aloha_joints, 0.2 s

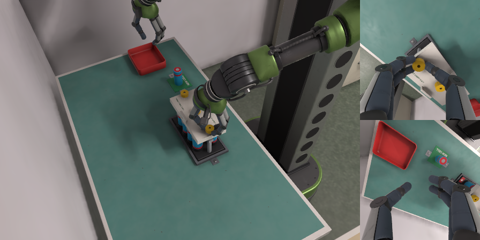R joints 1 -20 103 -36 -62 -115, 363 -284 904, 0 0 -100, -58 82 0, 35, tips 0 -26 145, 12 26 146, -12 26 146. L joints -14 -19 90 31 -39 130, 348 116 833, 0 0 -100, 71 -71 0, 17, tips 0 17 145, 12 -17 146, -12 -17 146. Torso joints 829. Base. Camera 635 618 1557, -24 -60 -76, -90 43 -6
[-0.248, -0.334, 1.571, 0.549, -0.687, 2.272, 0.14, 0.000, 0.017, 0.145, 0.012, -0.017, 0.146, -0.012, -0.017, 0.146, 0.025, -0.353, 1.804, -0.626, -1.079, -2.011, 0.28, 0.000, -0.026, 0.145, 0.012, 0.026, 0.146, -0.012, 0.026, 0.146, 0.829, 0.000, 0.000, 0.000]

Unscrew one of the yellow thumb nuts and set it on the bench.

[-0.178, -0.297, 1.544, 0.708, -0.916, 1.866, 0.15, 0.000, 0.019, 0.145, 0.012, -0.019, 0.146, -0.012, -0.019, 0.146, 0.025, -0.352, 1.803, -0.626, -1.078, -2.012, 0.28, 0.000, -0.027, 0.145, 0.012, 0.026, 0.146, -0.012, 0.026, 0.146, 0.829, 0.000, 0.000, -0.001]
